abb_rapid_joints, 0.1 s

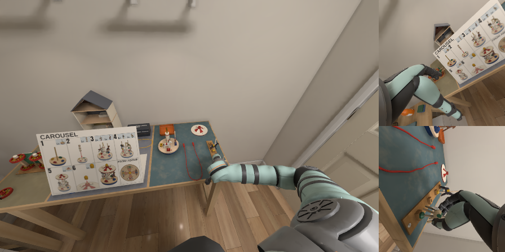R joints 20 59 -50 118 32 -113 97, 397 -370 65, 1 -59 -81, 98 -17 13, 17, tips 13 24 104, 17 54 105, 4 54 105. L joints 90 112 -88 120 100 -57 49, 421 415 325, 0 0 -100, -100 0 0, 81, tips 13 10 103, 18 -89 104, 3 -90 105. Torso joints 331. Base. Camera 96 -35 653, 71 -33 -63, -40 -91 2
T_ROB_R: MoveAbsJ [20.0,58.6,-50.4,118.3,31.7,-112.9,96.6], vmax, fine, tool0;
T_ROB_R: g_MoveTo 16.8;
T_ROB_R: Set_thumb [12.6,24.5,104.5];
T_ROB_R: Set_index [17.5,53.5,105.5];
T_ROB_R: Set_middle [3.7,54.1,105.3];
T_ROB_L: MoveAbsJ [89.7,111.7,-88.4,120.4,100.2,-56.9,49.3], vmax, fine, tool0;
T_ROB_L: g_MoveTo 80.6;
T_ROB_L: Set_thumb [12.8,10.4,103.3];
T_ROB_L: Set_index [17.8,-89.1,104.2];
T_ROB_L: Set_middle [3.5,-89.6,105.2];
Set_torso [331.0];
Set_base [0.0,0.0,0.0];

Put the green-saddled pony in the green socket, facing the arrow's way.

T_ROB_R: g_MoveTo 8.2;
T_ROB_R: Set_thumb [12.6,29.5,104.5];
T_ROB_R: Set_index [17.5,47.5,105.5];
T_ROB_R: Set_middle [3.7,49.1,105.3];
Set_base [-0.2,-0.1,0.0];
